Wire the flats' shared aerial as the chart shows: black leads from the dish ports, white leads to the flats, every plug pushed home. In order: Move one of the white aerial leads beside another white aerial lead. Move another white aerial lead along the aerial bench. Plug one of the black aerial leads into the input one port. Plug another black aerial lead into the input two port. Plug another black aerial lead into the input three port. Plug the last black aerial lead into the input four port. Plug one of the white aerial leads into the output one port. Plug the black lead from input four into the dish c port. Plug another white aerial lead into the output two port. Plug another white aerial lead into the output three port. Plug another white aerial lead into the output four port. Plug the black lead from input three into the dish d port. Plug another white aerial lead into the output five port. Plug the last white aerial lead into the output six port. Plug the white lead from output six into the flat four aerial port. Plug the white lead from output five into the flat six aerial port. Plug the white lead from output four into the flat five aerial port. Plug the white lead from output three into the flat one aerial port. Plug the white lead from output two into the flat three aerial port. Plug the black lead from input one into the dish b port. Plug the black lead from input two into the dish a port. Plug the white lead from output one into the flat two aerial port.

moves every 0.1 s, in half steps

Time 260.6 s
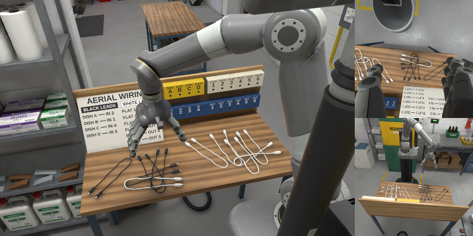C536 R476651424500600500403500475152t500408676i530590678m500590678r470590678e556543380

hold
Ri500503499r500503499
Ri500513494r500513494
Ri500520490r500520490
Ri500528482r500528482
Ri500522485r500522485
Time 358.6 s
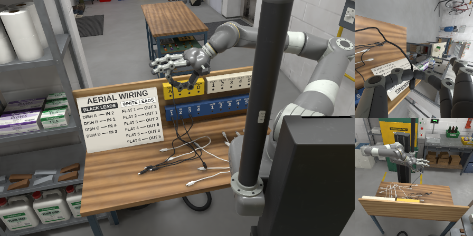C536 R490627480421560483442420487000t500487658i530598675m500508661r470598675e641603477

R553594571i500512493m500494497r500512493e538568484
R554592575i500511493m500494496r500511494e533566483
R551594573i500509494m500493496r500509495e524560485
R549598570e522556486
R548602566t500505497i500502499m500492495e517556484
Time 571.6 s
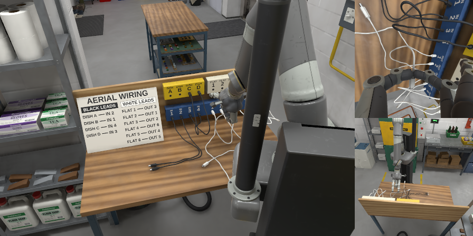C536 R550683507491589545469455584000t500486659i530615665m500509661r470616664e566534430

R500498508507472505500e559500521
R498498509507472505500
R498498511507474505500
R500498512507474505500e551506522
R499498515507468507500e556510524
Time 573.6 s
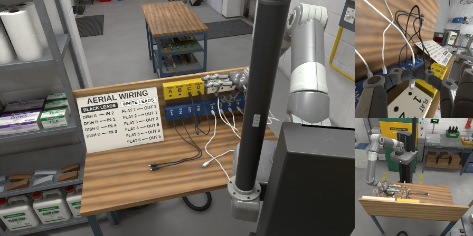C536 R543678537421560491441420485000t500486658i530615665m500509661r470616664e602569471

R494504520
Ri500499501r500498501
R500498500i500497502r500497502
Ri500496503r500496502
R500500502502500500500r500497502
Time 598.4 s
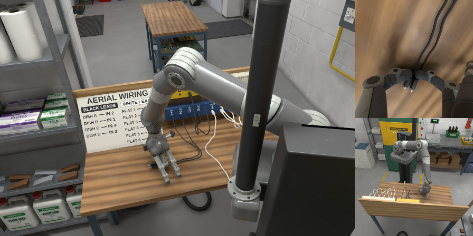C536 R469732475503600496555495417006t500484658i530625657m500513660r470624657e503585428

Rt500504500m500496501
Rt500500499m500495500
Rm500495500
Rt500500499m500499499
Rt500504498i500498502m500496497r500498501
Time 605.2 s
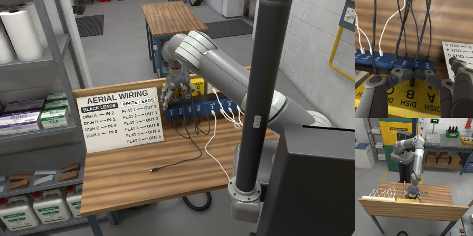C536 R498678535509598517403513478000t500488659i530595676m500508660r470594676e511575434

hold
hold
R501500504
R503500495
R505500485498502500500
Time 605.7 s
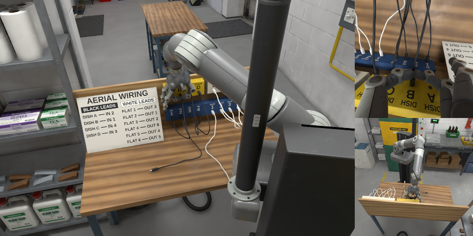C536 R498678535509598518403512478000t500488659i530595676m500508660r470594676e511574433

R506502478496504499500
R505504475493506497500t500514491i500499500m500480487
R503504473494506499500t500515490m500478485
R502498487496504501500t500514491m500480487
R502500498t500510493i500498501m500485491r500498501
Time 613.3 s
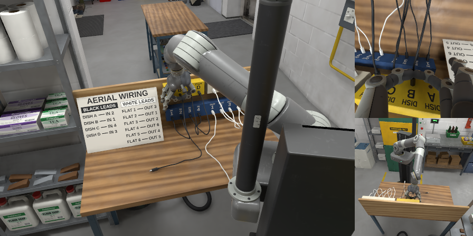C536 R498678535508597522403512480000t500488659i530595676m500507661r470595676e510573430

R502500498
R502502489
R504502479500502500500
R505502475t500514490i500499500m500480486r500499500
R502504471500502500500t500515489m500478485
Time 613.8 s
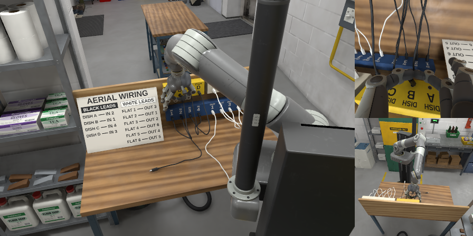C536 R499679532508597523403512481000t500491658i530594676m500506660r470594676e510571427

R505506475m500477484
Rr500501500
hold
Rt500509494i500501500m500486491
Ri500505498r500504498
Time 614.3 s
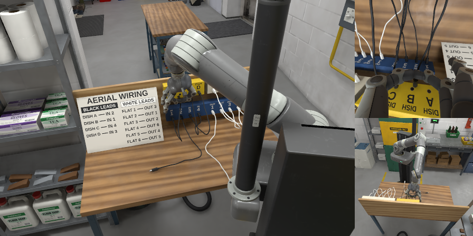C536 R499679530507597523402512482000t500490658i530595676m500507660r470595676e509571425

Rt500510494i500506497m500485490r500505497
Rt500510493i500502499m500484489r500503499
Rt500507495i500492504m500489492r500491504
Rt500504497i500491504m500494496r500491504
Rt500501498i500491504m500498498r500491504
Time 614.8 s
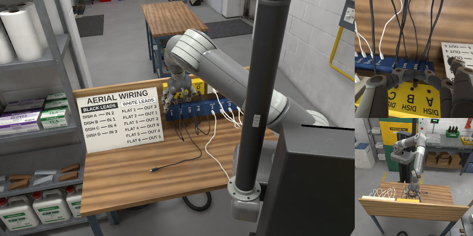C536 R499679530508597523402512481000t500490658i530591678m500508660r470591678e509571425

Rt500500499i500502499m500499499r500502499
Rt500500499i500511495r500511495
Rt500500499i500515493m500499499r500515493
Ri500513493r500514493
Ri500509495r500509495
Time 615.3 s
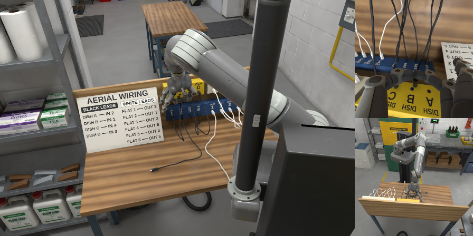C536 R499679530508597523402512481000t500488657i530604671m500509660r470605671e509571425

Ri500506496r500506496
hold
Ri500503498
Rm500498499r500502499
hold
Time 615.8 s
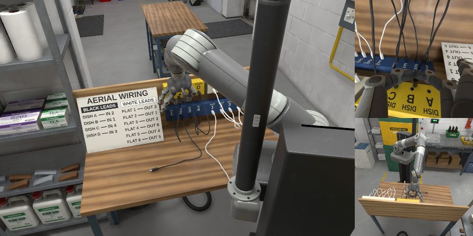C536 R499679530508597523402512481000t500488657i530610668m500509660r470610668e509571425

hold
hold
Rt500502499
hold
hold
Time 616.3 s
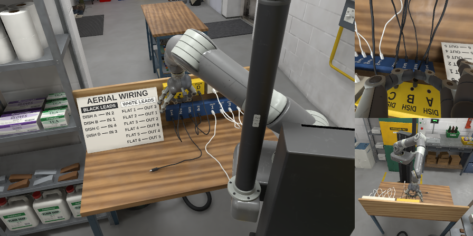C536 R499679530508597523402512481000t500488657i530610668m500509660r470611668e509571425

hold
hold
hold
hold
hold
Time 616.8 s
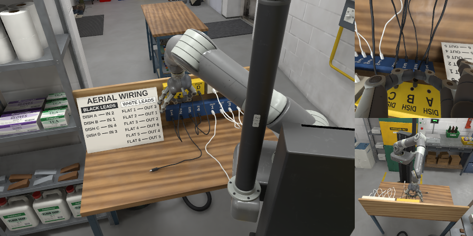C536 R499679530508597523402512481000t500488657i530610668m500509660r470611668e509571425

hold
hold
hold
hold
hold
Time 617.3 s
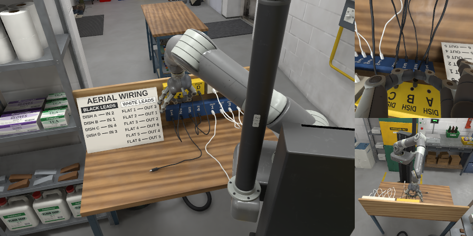C536 R499679530508597523402512481000t500488657i530610668m500509660r470611668e509571425

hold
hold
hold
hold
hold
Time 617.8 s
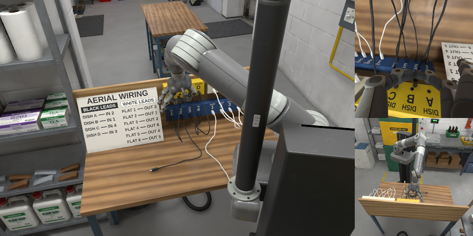C536 R499679530508597523402512481000t500488657i530610668m500509660r470611668e509571425

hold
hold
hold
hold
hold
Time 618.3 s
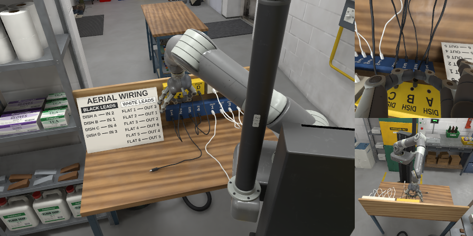C536 R499679530508597523402512481000t500488657i530610668m500509660r470611668e509571425

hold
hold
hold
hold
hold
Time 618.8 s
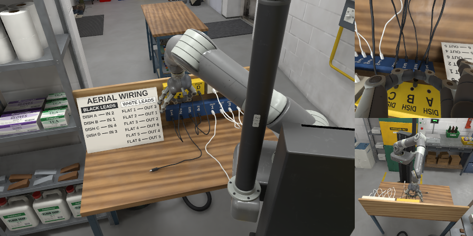C536 R499679530508597523402512481000t500488657i530610668m500509660r470611668e509571425

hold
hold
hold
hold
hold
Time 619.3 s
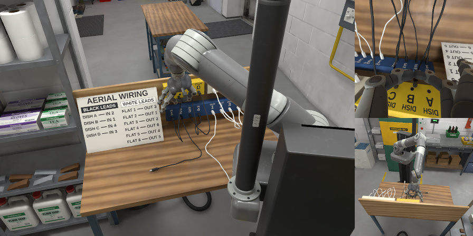C536 R499679530508597523402512481000t500488657i530610668m500509660r470611668e509571425

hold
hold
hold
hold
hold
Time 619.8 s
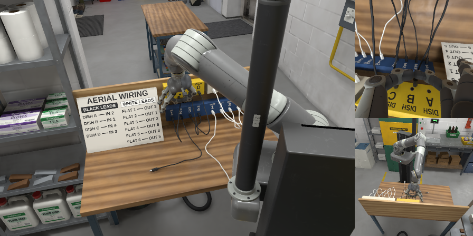C536 R499679530508597523402512481000t500488657i530610668m500509660r470611668e509571425

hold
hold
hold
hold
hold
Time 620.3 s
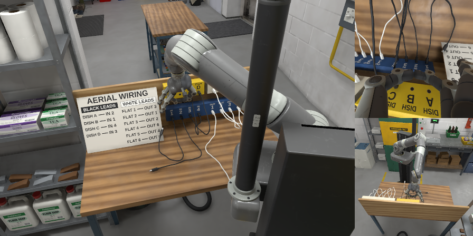C536 R499679530508597523402512481000t500488657i530610668m500509660r470611668e509571425

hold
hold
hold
R487514488498500500500
R471530475496498501500t500499500i500503498m500501500r500503498
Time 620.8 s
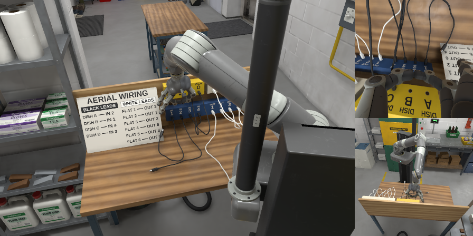C536 R497681528507597522402511481000t500488657i530610668m500509660r470611668e509571425

R456546462494496501500t500493500i500509493m500507500r500509493e487516494
R446556454492496502500t500488501i500512491m500512501r500513490e486518493
R443562448491496504500t500490500i500511492r500511491
R440564447489494504500m500507500
R439562449487494505500i500503497m500502500
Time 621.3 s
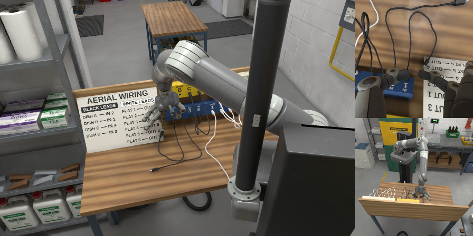C536 R481698515504599514403507476019t500478657i530624657m500520660r470624658e504578424

R441562449485496505500
R443560450485496505500t500500501i500501499
R448554455485496505500i500505496m500499500
R460542465489496504500i500505496
R473526479493496504500t500501500i500502498
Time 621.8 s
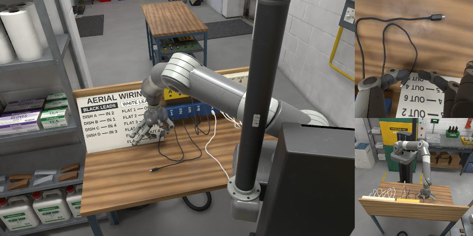C536 R467712503501600502404501472019t500478658i530625656m500520660r470624657e501588426

R487512488m500499500
R497504496498500500500i500500499
Rt500501500
Ri500504496
R502502500
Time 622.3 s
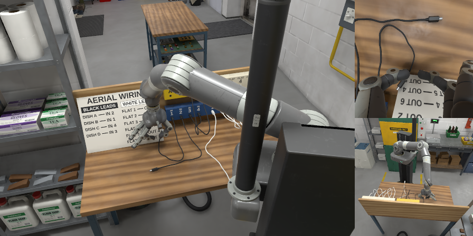C536 R466713502500600500404500471017t500478658i530621660m500519660r470624657e500589427

R502520500500502500500i500505496
R502544500500504500500i500505496
R500560500500506500500
R500564500500506502500i500501499
R500552502500504502500
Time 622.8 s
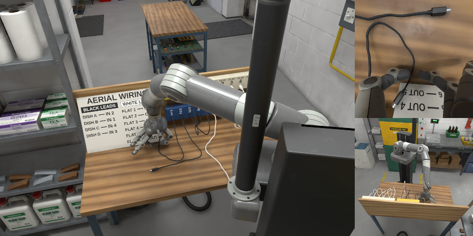C536 R466727502500600500403500475017t500479658i530624658m500519660r470624657e499597429

R502538500
R500528498
R500522500
R502512500
R502504500500502500500
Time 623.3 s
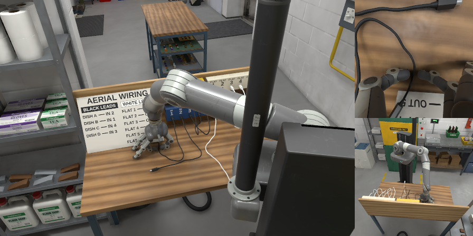C536 R466733502500600500403500476017t500479658i530624658m500519660r470624657e498603431

R500500500
hold
Rt500504500i500501499m500496500
Rt500505500m500495500
Rm500495500
Rt500504500m500495500
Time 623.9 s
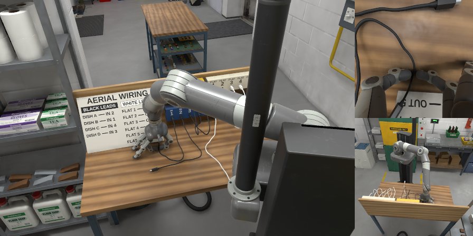C536 R466733502500600500403500476009t500482658i530623659m500515660r470624657e498603431

Rt500504500m500495500
Rm500495500
Rt500504500m500495500
Rt500504500m500495500
Rt500505499m500494499
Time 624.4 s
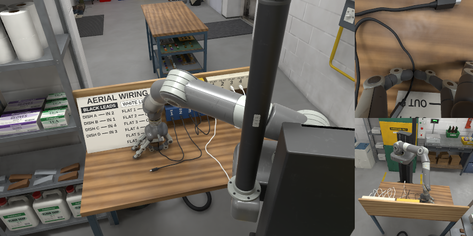C536 R466733502500600500403500476001t500486659i530623659m500510661r470624657e498603431

Rt500502499m500497499
Rt500506496i500500499m500491494r500498502
Rt500511493i500497503m500483489r500494505
R502500500t500514490i500493506m500477484r500493506
R500486500i500492506m500479486r500492506
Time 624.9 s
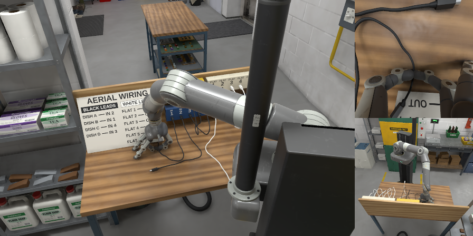C536 R466733502500600500403500476000t500489657i530620661m500506659r470620661e498603431

R500476500500498500500t500512492i500491507r500492506
R495480493500486500500i500493505r500492506
R491490485500472500500i500493504r500492505
R485496476500458500500i500496503r500492505
R482498471500448500500i500495503r500492505
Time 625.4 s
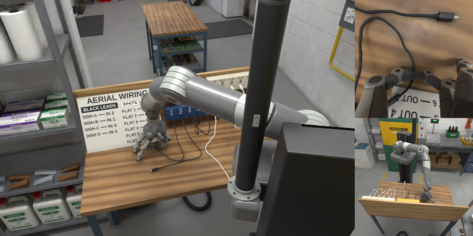C536 R465729500500600500408500462000t500489657i530608670m500506659r470609668e498599429

R482500471502444500500i500494503r500492505
R482500469500442500500i500499500r500492505
R482500469500440500500r500493504e503484493
R480498469500442500500
R480498469500444500500
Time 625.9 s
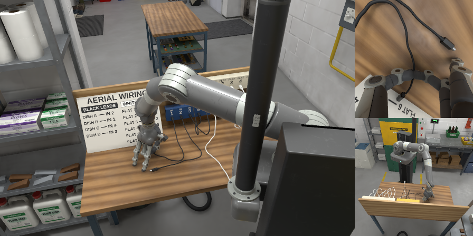C536 R459729491500600500447500415000t500489657i530601675m500506659r470598675e498596426

R482500469500444500500
R487502476500454500500r500499500
R491506484500468500500
R494514491500482500500r500499500
R499522496r500498501
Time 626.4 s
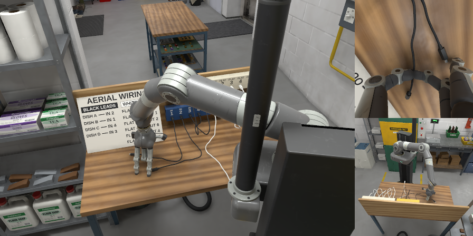C536 R455730485500600500482500402000t500489657i530602674m500506659r470596676e497595424

hold
R503518495
hold
hold
Ri500504498r500498501
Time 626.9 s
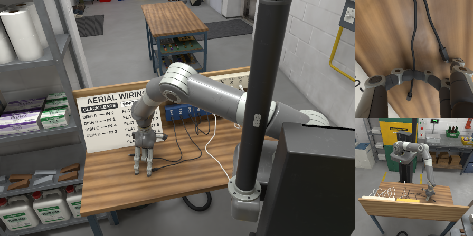C536 R455731485498600497482497402000t500489657i530602674m500506659r470597675e498596427

Rt500507495i500510494m500488492r500505497
Rt500498499i500516489m500502498r500519489
Rt500491501i500512491m500512501r500516491
Rt500490501i500515488m500513501r500521486
Rt500491501m500512501r500514488
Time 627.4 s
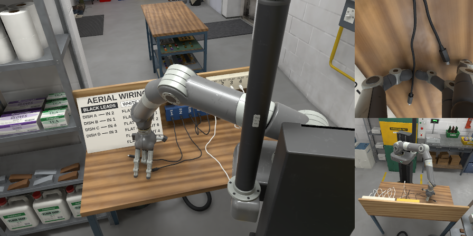C536 R455732485500600498482498402009t500482658i530616665m500515659r470615665e497597425

Rt500496500i500510491m500505501r500513489
Ri500504496m500501500r500504496
Ri500502498
Ri500503497r500501499
R500496502m500499500r500502498
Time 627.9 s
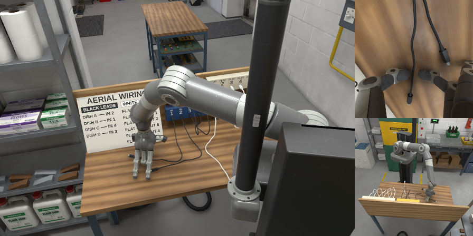C536 R455732485500600500482500402018t500478657i530622660m500520660r470623659e497597424

R498480502r500503497
R494462501
R478452504500506500500
R460452512500510500500
R444458515500512500500
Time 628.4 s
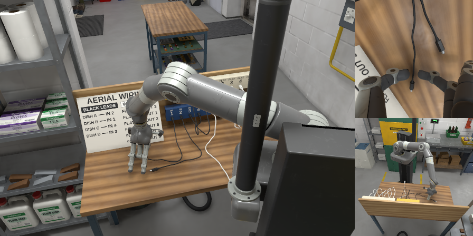C536 R450722486500600500478500402018t500478658i530622659m500519660r470623659e497593423

R442468514500512500500
R454476513500510500500
R471484510500508500500
R485492505
hold
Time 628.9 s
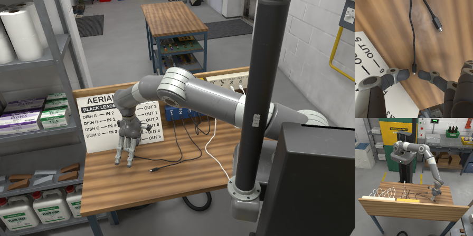C536 R439717489500600500470500405018t500478658i530622659m500519660r470623659e496598425

hold
hold
R502518498500498500500
R504536497500496500500
R505546497500494500500
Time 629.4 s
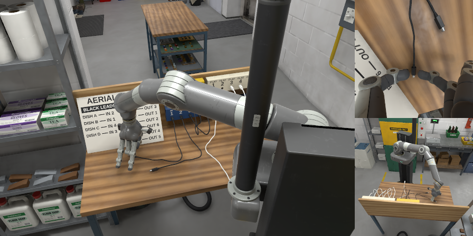C536 R440722489500600500472500404018t500478658i530622659m500519660r470623659e496601425

R505544497
R504540497500498500500
R502532498500498500500
R500528500
R500524500
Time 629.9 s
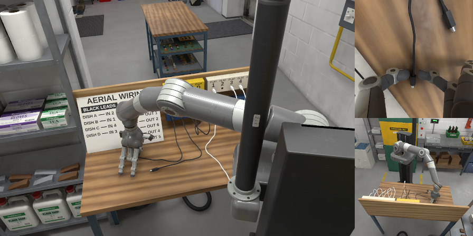C536 R440732488501600500474500403018t500478658i530622659m500519660r470623659e495608426

R502514500
hold
hold
Rt500504500i500503497m500496500r500502498
Rt500505500m500495500
hold
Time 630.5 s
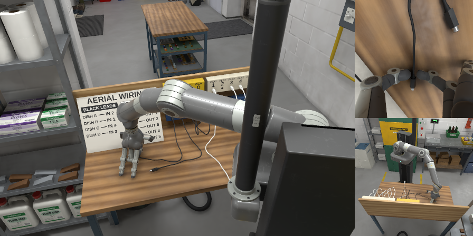C536 R440733488500600500474500403011t500481658i530621660m500516660r470622660e495609427

Rt500504500i500503497m500495500
Rt500503500m500495500
Rt500503500m500495500
R500500500t500504500m500495500
Rt500504500m500496500
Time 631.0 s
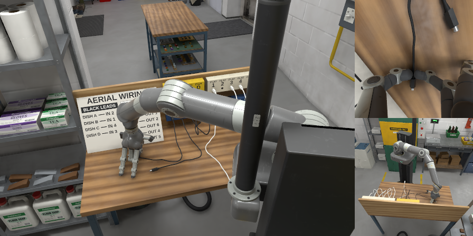C536 R440733488500600500474500403001t500485658i530621660m500510660r470622660e495609427

Rt500502499m500496498
Rt500507496i500501499m500488493r500499500
Rt500512492i500497502m500480487r500496503
Rt500513492i500493505m500479486r500493505
Rt500510494i500493506m500483490r500493505
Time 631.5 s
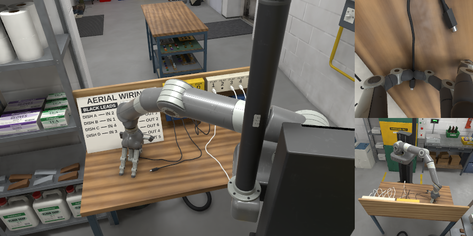C536 R440732488500600499474499403000t500487658i530615665m500508660r470616665e495609427

R502494502t500508496m500487493
R503486504t500506497i500499501m500490495r500499501
R500472502t500504498i500501499m500494497r500503498
R500462498t500503498i500504497m500495497r500507495
R500462498
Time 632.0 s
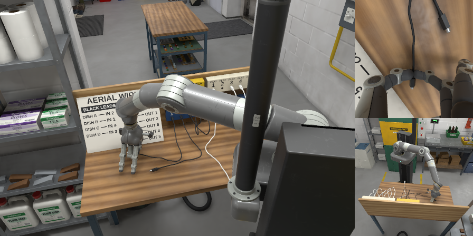C536 R440726488500600500474500403000t500486658i530614666m500509661r470615666e495605426

R500468500m500494497
R502482502
Rr500501499
R500500500
Re503498505
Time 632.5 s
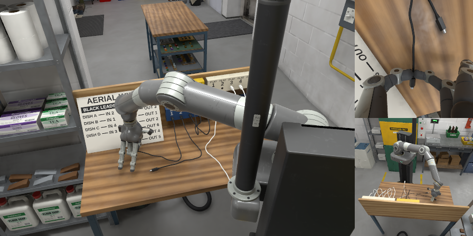C536 R440722488500600500474500403000t500486658i530616664m500509661r470614666e496602425

hold
hold
hold
R514482509500508502500
R533460520502516502500
